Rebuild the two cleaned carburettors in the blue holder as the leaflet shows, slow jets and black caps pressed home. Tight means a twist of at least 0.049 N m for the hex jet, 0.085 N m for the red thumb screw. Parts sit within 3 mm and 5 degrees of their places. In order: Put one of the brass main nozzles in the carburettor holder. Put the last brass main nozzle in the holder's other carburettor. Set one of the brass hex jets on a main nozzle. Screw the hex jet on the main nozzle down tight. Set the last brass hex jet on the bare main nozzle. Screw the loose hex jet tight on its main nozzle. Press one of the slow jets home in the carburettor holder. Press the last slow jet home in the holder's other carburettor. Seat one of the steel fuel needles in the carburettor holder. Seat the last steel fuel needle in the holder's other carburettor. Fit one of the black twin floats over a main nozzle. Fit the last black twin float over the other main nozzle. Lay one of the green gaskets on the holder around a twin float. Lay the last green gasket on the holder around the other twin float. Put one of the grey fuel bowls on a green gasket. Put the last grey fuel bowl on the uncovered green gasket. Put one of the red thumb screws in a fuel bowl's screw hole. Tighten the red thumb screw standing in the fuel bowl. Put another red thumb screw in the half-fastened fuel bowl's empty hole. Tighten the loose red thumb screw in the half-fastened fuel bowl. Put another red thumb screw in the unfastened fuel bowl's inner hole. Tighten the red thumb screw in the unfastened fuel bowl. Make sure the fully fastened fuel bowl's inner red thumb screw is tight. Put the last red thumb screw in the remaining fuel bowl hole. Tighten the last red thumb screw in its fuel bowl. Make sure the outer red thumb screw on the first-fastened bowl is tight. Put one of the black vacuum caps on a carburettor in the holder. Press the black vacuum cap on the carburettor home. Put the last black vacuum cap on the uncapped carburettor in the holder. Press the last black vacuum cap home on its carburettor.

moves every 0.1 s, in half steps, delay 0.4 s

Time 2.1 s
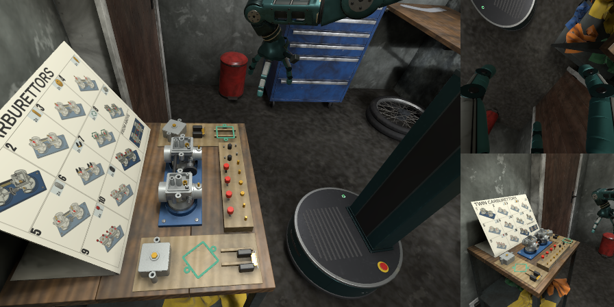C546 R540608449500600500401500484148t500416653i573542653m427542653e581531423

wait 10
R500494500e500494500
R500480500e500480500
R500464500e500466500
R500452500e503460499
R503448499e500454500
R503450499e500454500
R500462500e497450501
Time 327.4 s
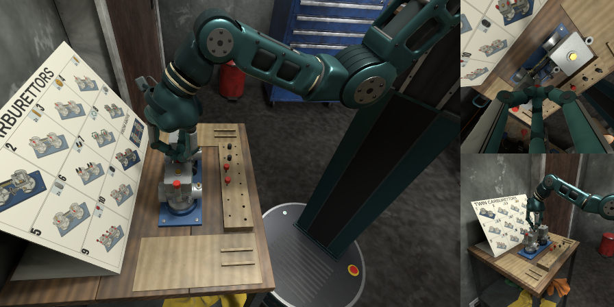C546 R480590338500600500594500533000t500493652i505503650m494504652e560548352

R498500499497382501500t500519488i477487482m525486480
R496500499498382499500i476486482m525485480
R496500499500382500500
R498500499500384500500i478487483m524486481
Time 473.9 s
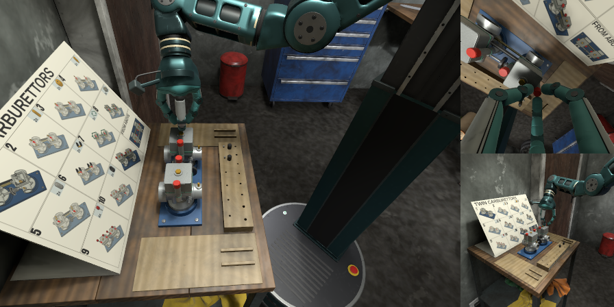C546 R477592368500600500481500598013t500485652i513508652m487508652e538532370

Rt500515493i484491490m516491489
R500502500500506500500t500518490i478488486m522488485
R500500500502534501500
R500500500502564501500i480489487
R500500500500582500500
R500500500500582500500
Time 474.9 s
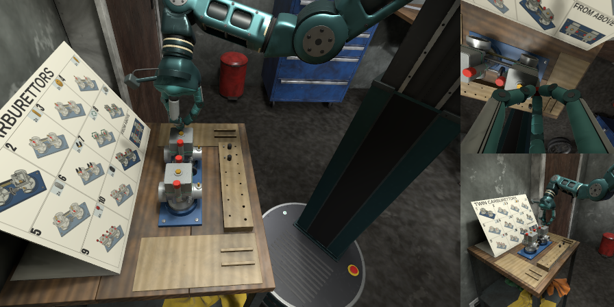C546 R477592368500600500525500597007t500488652i510506651m490506651e547539369

Rt500508496i488493492m513492491
Ri487492491m514492490
Rt500509495i486492491m515491490
Rt500510494i485491489m516491489
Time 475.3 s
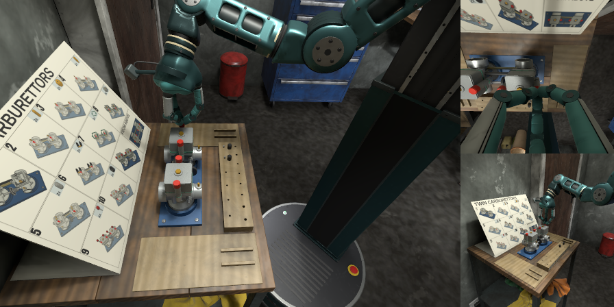C546 R477591368500600500541500591000t500493649i508504650m492505650e548541368

Rt500511494i484491489m517490488
Rt500511493i483490488
R500510500501502498500
R500510500501514498500
R500510500501524498500
R500510500501520498500
hold
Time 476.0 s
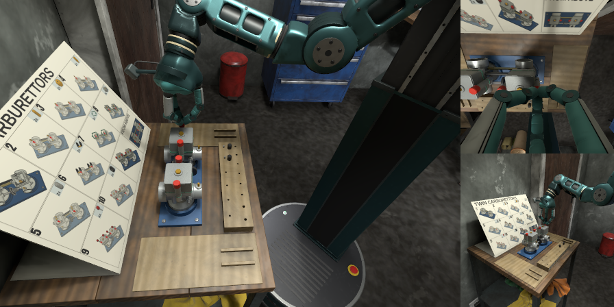C546 R477591368499600500541501591000t500493649i508504650m492505650e548541368

hold
hold
hold
hold
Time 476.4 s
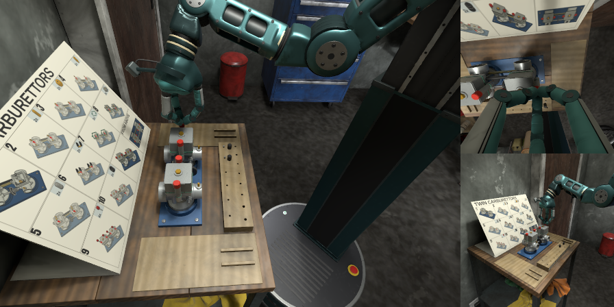C546 R477591368500600500552500585000t500493649i508504650m492505650e550542368

hold
Rt500510495i485492490m515491489
Rt500502499i494496496m507496496
Rt500493502i504502501m496502501
Rt500490503i508504502m493504502
Rt500488504i509505503m491505503
R499508497t500487505i507504503m492504503
R499508497t500486505i503501501m497502501
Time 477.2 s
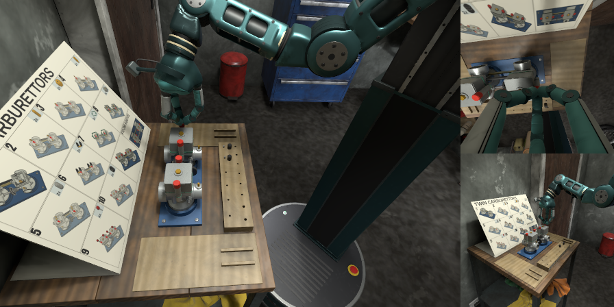C546 R477591368500600500553500585000t500492649i508504650m492505650e550542368

R499506497t500495502m500500499
Rt500501500i499500500m501499500
Rt500502500
hold
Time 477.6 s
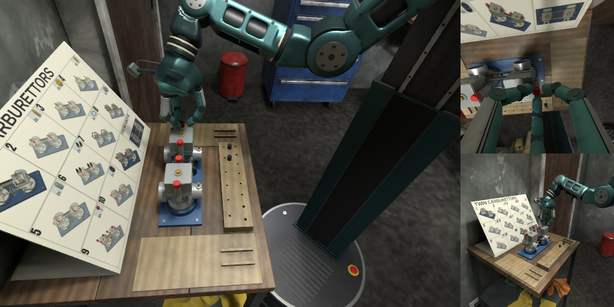C546 R477592368500600500553500585021t500481653i516509653m484509653e550542368

Rt500502500
hold
hold
Rt500506500i495497500m505497500
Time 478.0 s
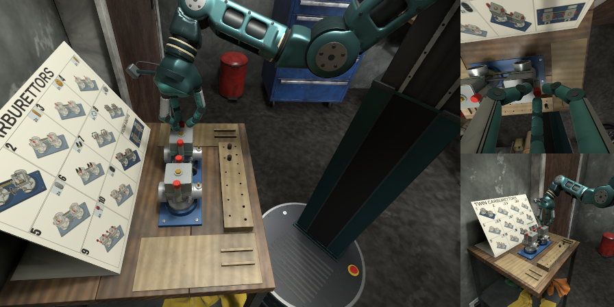C546 R477592367500600500553500585020t500481653i516509653m485509653e550542367

hold
Rt500506500i495497500m505497500
Rt500502499i499500499
Rt500508496i490494495m509495495
Rt500514492i482490488m517490488
Rt500519489i476486483m523487483
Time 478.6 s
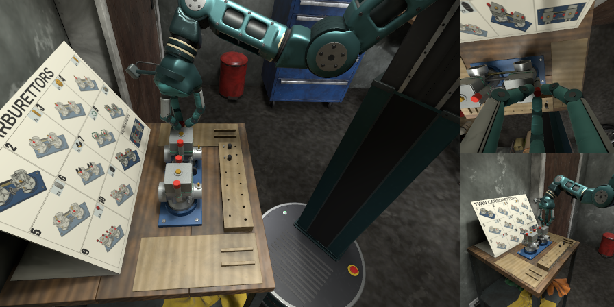C546 R477592367500600500553500585011t500486653i513507653m488507653e550542367

Ri477487484m522487484
R499500502500524500500
R499500502500564500500
R499500502500572500500
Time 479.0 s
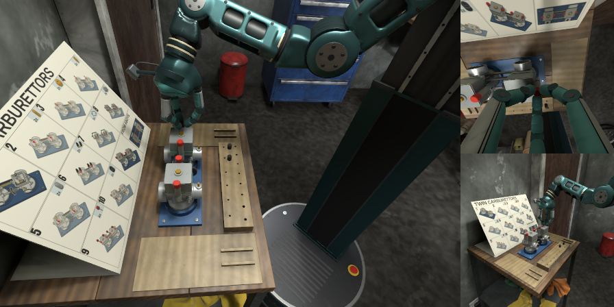C546 R477592367500600500552500585008t500488652i511506652m490506652e550542367

R499500502501544503500
hold
hold
hold
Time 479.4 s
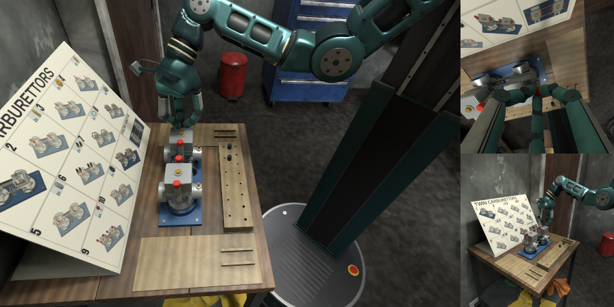C546 R477592367501600500577500564007t500488652i511506652m490506652e554545366

hold
R500500500500502500500
hold
hold
R500500500500516500500
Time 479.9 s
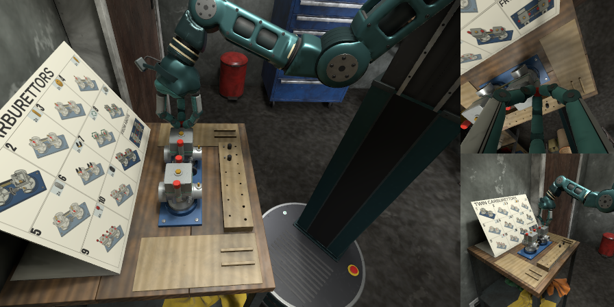C546 R477592367500600500580500560007t500488652i511506652m490506652e555545365

R500500500500528500500
R500500500500522500500
R499500502500510500500
hold
hold
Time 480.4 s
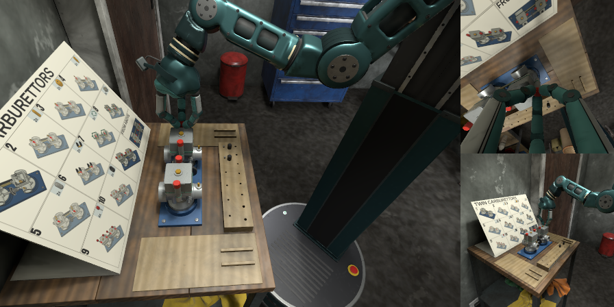C546 R477592367500600500585500552007t500488652i511506652m490506652e556546364

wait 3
Rt500509495i488493493m512493493
Rt500499500i499500500m501500500
Ri501500500m499500500
Rt500499500i501501500m499501500
Rt500499499i502501499m499501499
Rt500498499i502501499m498501499
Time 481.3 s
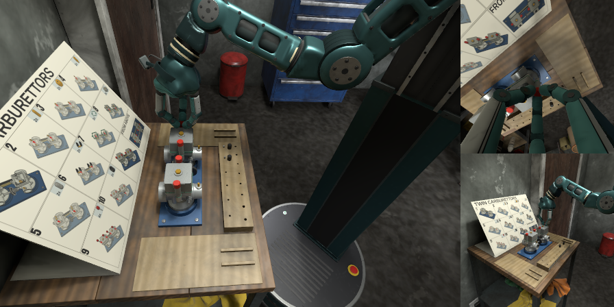C546 R477592368500600500587500549009t500487652i511506652m489506652e557546364

Ri502501500m498501500
Rm498501500
R501498498
R501492498
R501484498
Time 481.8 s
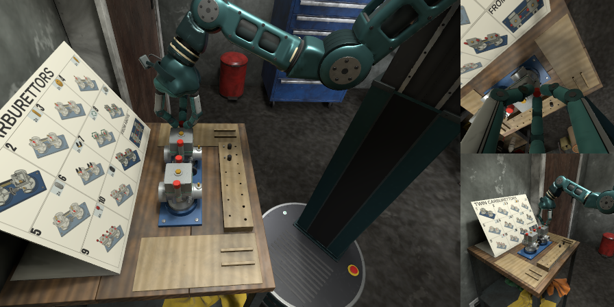C546 R477592368500600500588500548014t500484652i513508652m486508652e557546364

R500478500t500499500i501501500
R501476487500494500500
R503476467500480500500
R506478438501464498500t500499501
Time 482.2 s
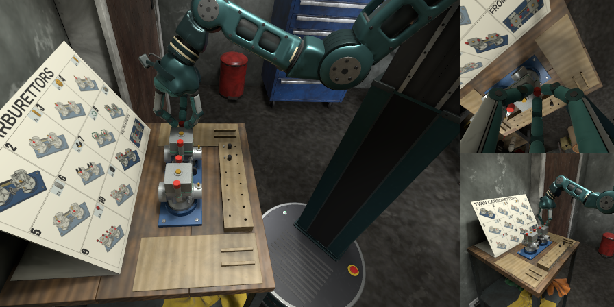C546 R477591367500600500588500548017t500484652i514508652m485509652e557546364

R507480412501450498500
R508484387500438500500
R510492366500426500500
R512502367498426499500
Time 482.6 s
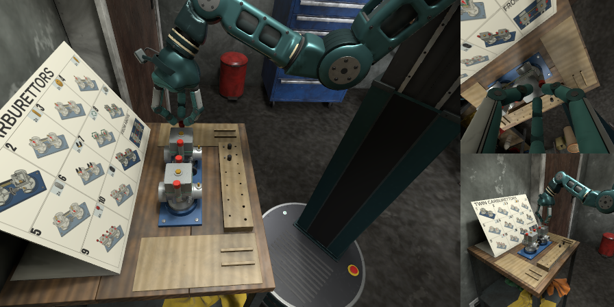C546 R478586361500600500581500559018t500483652i515509652m485509652e555546362

R511514386498436499500
R507520417498452499500
R504520441498466499500
R501518464498480499500
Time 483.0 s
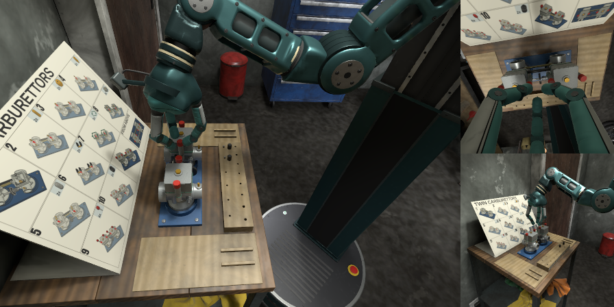C546 R480584339500600501549499587019t500482653i515509652m485509652e553544357

R500518483
R501514496500498500500
hold
hold
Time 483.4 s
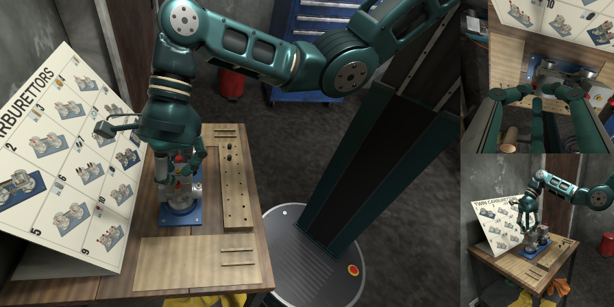C546 R481588323500600500519500598019t500482653i515509652m485509652e548541349

hold
hold
hold
hold
hold
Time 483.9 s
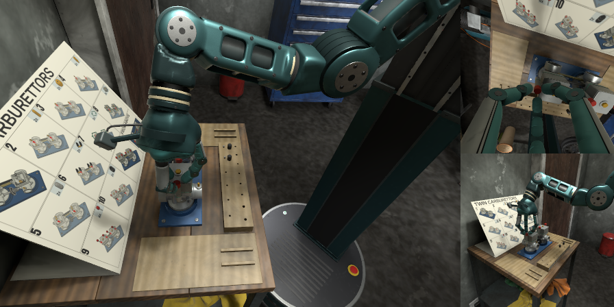C546 R481590322500600500518500598019t500482653i515509652m485509652e549541349

R500506500
R500512500
R500514500
R500510500
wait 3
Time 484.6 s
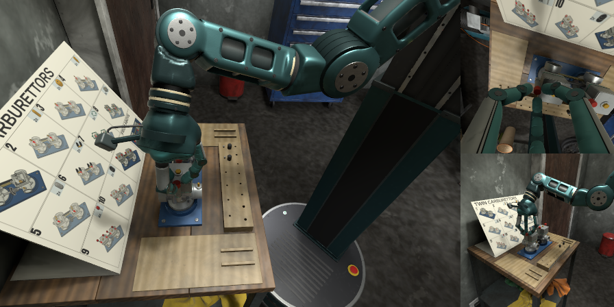C546 R481591322500600500518500598019t500482653i515509652m485509652e549542349

Rt500505500i497498501m503498501
hold
Rt500506500i496498500m504498500
Rt500506500i495497500m505497500
Rt500500499i497498500m501499500
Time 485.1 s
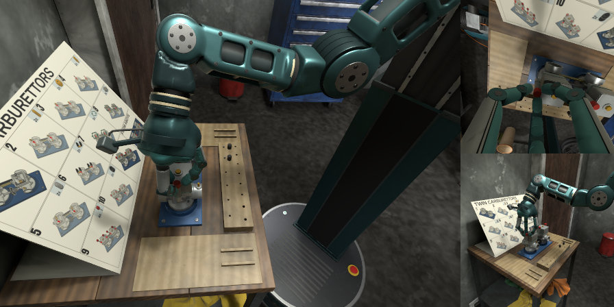C546 R481592322500600500518500598017t500483653i515508652m485508652e549542349

Rt500507496i491495495m509495495
Rt500514491i483490488m518490488
Rt500520489i477487483m523486483
R500500500500522500500m522487484
R500500500500564500500t500518490i479488485
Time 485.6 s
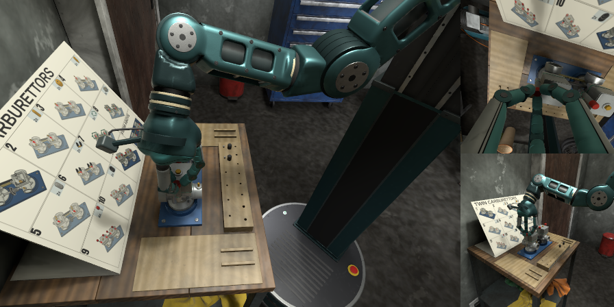C546 R481592322500600500518500598011t500486653i512507654m488507654e549542349

R500500500499574502500m522487485
R500500500499544502500
R500500500
R500500500500502500500
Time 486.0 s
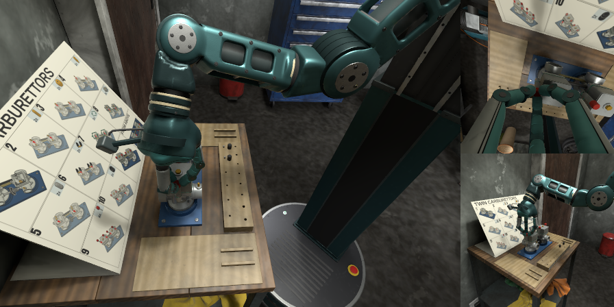C546 R481592322501600500528499596008t500488652i510506652m489506652e552543349

hold
hold
hold
hold
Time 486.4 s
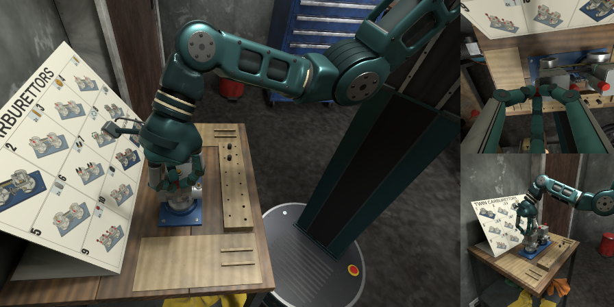C546 R481592322500600500553500585007t500488652i510506652m489506652e555545349

R500500500500516500500
R500500500500528500500
R500500500500524500500
hold
hold
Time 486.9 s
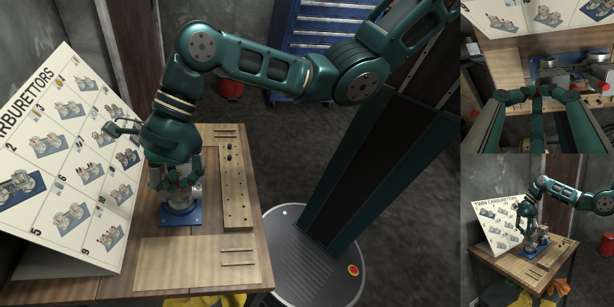C546 R481592322500600500555500583007t500488652i510506652m489506652e555545349

hold
hold
hold
hold
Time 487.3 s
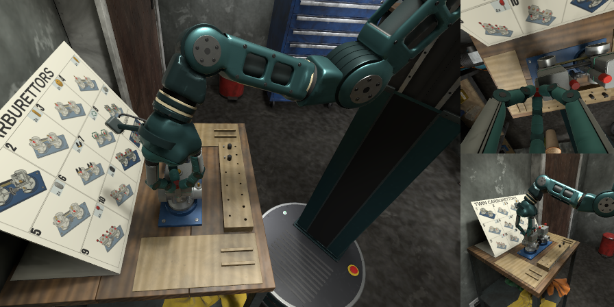C546 R481592322500600500563500577008t500488652i510506652m489507652e556546349

Rt500509496i489493494m511493494
Rt500499500i499500500m501500500
Ri501500500m499500500
Rt500499500i501501500m499501500
Rt500499499i502501499m499501499
Rt500498499i502501499m498501499
Rt500495500i505503500m496502500
Rm497502500
hold
Ri502501501
R500494500
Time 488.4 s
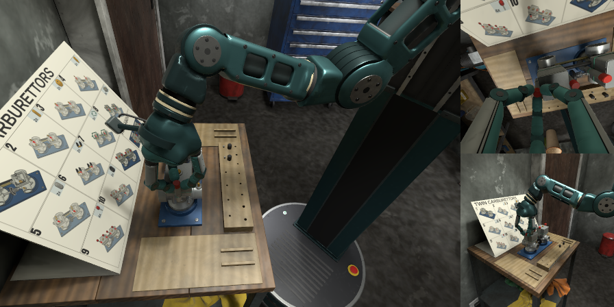C546 R481592322500600500564500577016t500484652i514508652m485508652e556546348

R500486500i502501501
R500476500i501500500
R500470500
R505470509500498500500
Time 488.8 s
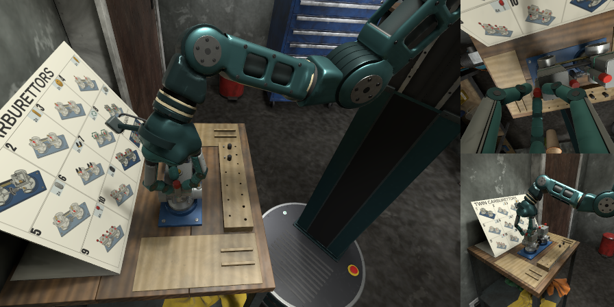C546 R481592322500600500564500577022t500481652i517510652m483510652e556546348

R518482525500496500500
R532500543499492502500
R545518561500490504500
R555536578500486506500
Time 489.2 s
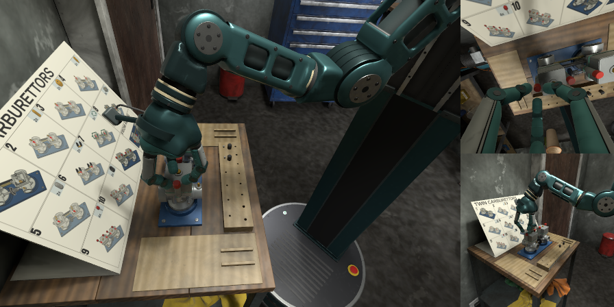C546 R481586323500600500563500577022t500481652i517510652m483510652e555545349

R564554592500484506500
R570564599500482506500
R571568602501482507500
R567564591501484507500
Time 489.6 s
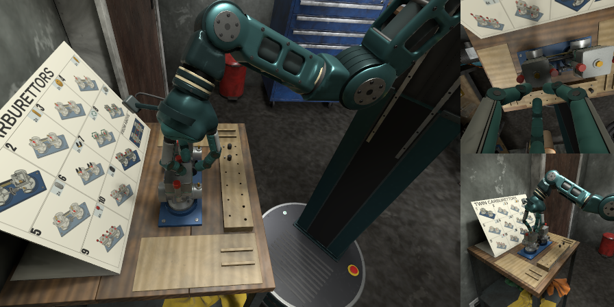C546 R489589334497600500558502581022t500481652i517510652m483510652e565550354

R556552576502488505500
R542538558503490503500
R529528542502492501500
R516518526502496501500
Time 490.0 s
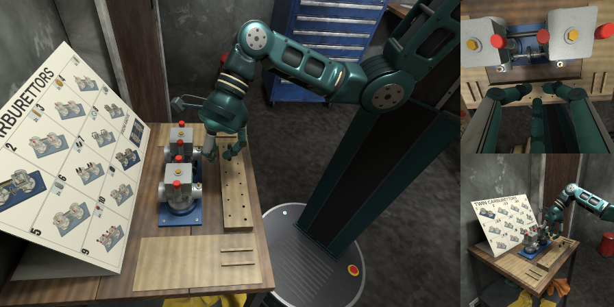C546 R504602354492600499547505588022t500481652i517510652m483510652e581555359

R506508511
R501502503
hold
R500500500
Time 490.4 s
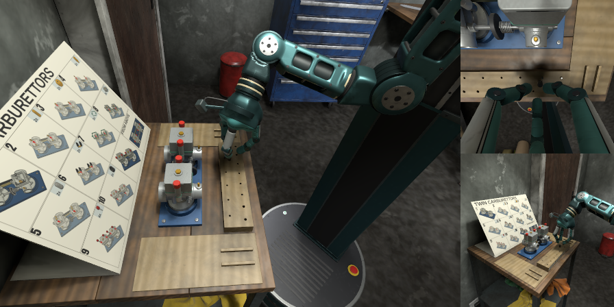C546 R510609363490599499543506590022t500481652i517510652m483510652e586556360

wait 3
R500514500
R502528501
R502534501
R502528501
R500516500
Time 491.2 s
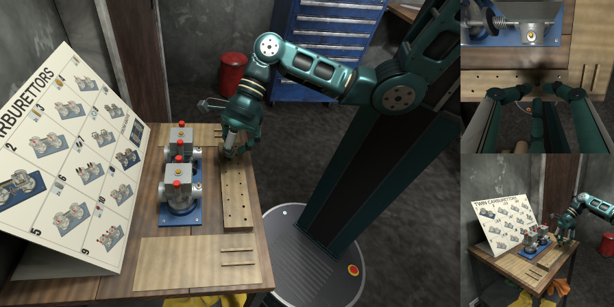C546 R510609364490599499543505590022t500481652i517510652m483510652e586556360

hold
hold
hold
Rt500505500i496498500m504498500
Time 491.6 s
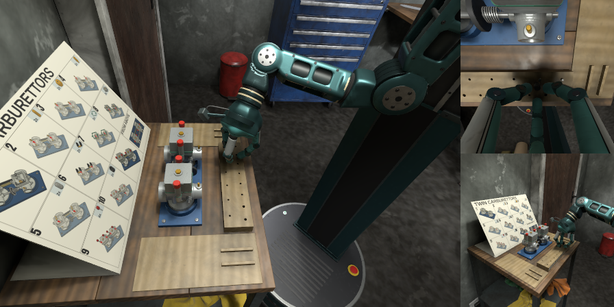C546 R511615364490599499543505590022t500481652i517510652m483510652e587556360

hold
Rt500505500i496498500m504498500
Rt500505500i496498500m504498500
Rt500503500i498499500m504498500
Rt500501499i498499499m501500499
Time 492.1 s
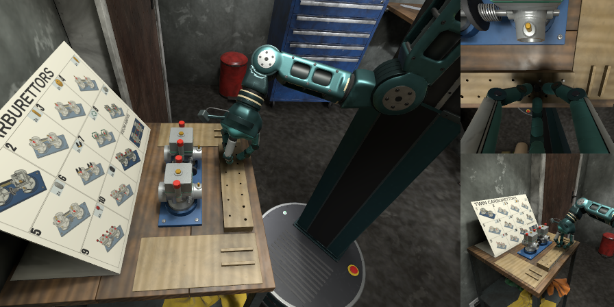C546 R511615364490599499543505590018t500483653i516509652m485509652e587556360

Rt500502498i495497497m502499498
hold
Rt500504498m502499499
Rt500504499i496498499
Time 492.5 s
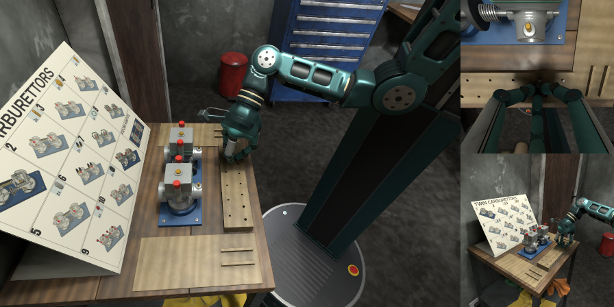C546 R511615364490599499543505590011t500487653i514508653m489506652e587556360

R500496500
R500490500
R500482500
R500478500
